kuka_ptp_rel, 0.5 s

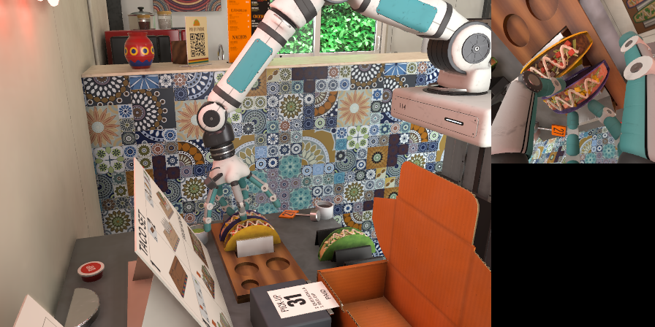R joints 9 58 84 7 51 77, 603 -59 913, -21 12 -97, -2 -99 -12, 44, tips 0 -30 146, 91 -29 144, 18 24 146, -18 24 147, -91 -29 144. Torso joints 832. Base. Camera 819 860 1360, -23 -92 -32, -97 25 -2

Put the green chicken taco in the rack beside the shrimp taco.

PTP_REL {A1 -3.47, A2 -12.45, A3 18.12, A4 -0.04, A5 -9.39, A6 2.99}
GRIP(45.5)
SET_index({index_x 16.4, index_y -6.1, index_z -10.3})
SET_middle({middle_x 0.5, middle_y 1.1, middle_z 0.0})
SET_little({little_x -16.2, little_y -5.2, little_z -10.2})
